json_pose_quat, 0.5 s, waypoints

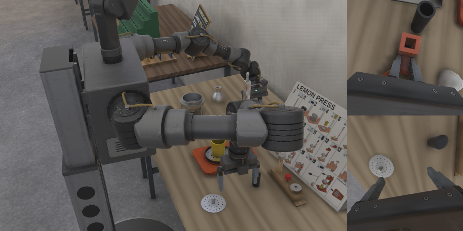R 392 -221 85, 1 0 -100, 100 1 1, 110. L 683 248 22, 2 -56 -83, -100 -5 1, 22. Base. Camera 24 -1080 973, 16 82 -54, 97 -23 -6
{"right": {"position": [0.392, -0.221, 0.085], "rotation": [0.004, 0.703, 0.711, 0.001], "gripper": 0.110}, "left": {"position": [0.683, 0.248, 0.022], "rotation": [0.204, 0.692, -0.660, 0.209], "gripper": 0.022}, "base": [0.000, 0.000, 0.000]}

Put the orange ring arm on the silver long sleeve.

{"right": {"position": [0.391, -0.222, 0.086]}, "left": {"position": [0.630, 0.190, 0.197], "rotation": [0.128, 0.837, -0.501, 0.181], "gripper": 0.000}}
